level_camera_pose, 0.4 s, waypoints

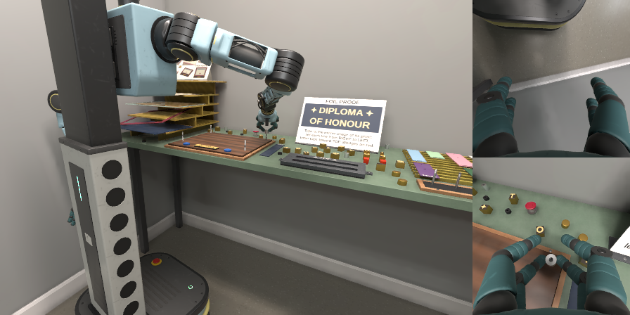R 153 193 1174, 11 65 76, 99 0 -14, 28, tips 18 -22 131, 19 22 131, -19 14 131, -19 -15 132. L -666 594 986, -12 98 -15, -61 -19 -77, 112, tips 19 66 131, 19 -66 131, -19 -66 131, -19 66 131. Base. Camera 1074, 0 29 96, 100 -2 0
R538548543511565576599500486028t500500500i500500500m500500500r500500500 L333649497488598485439481423112t500500500i500500500m500500500r500500500 B500500500

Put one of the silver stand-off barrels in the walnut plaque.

R538551543511565576599500486028t500500501m500491497r500510496
